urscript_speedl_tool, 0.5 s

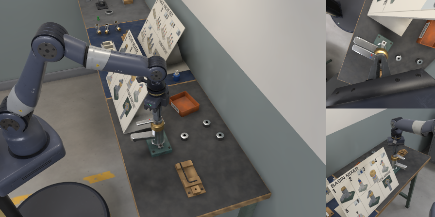R -27 816 813, 0 100 1, 44 0 90, 9. Base. Camera 1870, 0 69 72, 100 1 0

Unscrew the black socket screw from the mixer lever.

speedl(in_tool([0.001, 0.000, 0.000, -0.01, 0.00, -2.08]), a=5)
rq_move(255)
set_base([0.000, 0.000, 0.000])
